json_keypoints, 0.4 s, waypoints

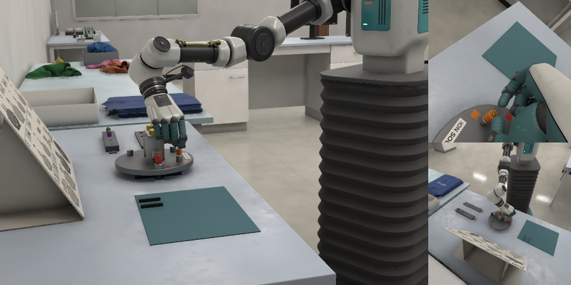R 641 -189 61, -6 9 -99, 35 94 6, 5, tips 17 33 106, 19 61 108, 7 44 73, -10 40 63, -22 39 57. Base. Camera 1465 806 407, -67 -70 -25, -72 69 -2
{"arm": {"points": [648.7, -200.0, 179.8, 636.6, -200.4, 59.8, 645.1, -177.4, 61.3], "thumb": [17.4, 33.0, 106.0], "index": [18.5, 61.4, 108.4], "middle": [6.6, 43.7, 73.4], "ring": [-9.8, 40.2, 63.0], "little": [-21.8, 39.0, 56.7]}, "base": [0.0, 0.0, 0.000]}

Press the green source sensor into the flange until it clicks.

{"arm": {"points": [644.0, -209.5, 251.3, 631.3, -208.9, 131.3, 644.6, -187.9, 132.6], "thumb": [17.5, 33.2, 105.9], "index": [18.6, 62.0, 108.8], "middle": [6.6, 43.8, 74.2], "ring": [-9.8, 40.2, 66.0], "little": [-20.8, 39.0, 59.0]}, "base": [0.1, 0.0, 0.000]}
